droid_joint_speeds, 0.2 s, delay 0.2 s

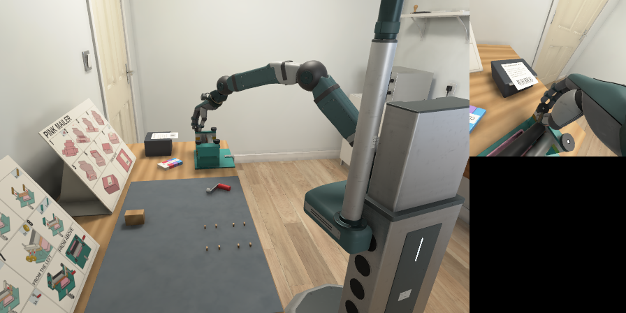R joints -34 37 70 33 27, 637 426 117, -7 28 -96, 97 23 0, 21, tips 15 28 124, 24 65 125, 5 62 123. Torso joints 470. Base. Camera -609 739 527, 86 -34 -39, -36 -93 1

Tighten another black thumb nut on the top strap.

[-0.01, 0.00, 0.00, 0.00, 0.01, 0.63, 0.000, 0.007, 0.000, 0.000, 0.000, 0.000, 0.000, 0.000, 0.000, 0.000, 0.000, 0.000, 0.00]
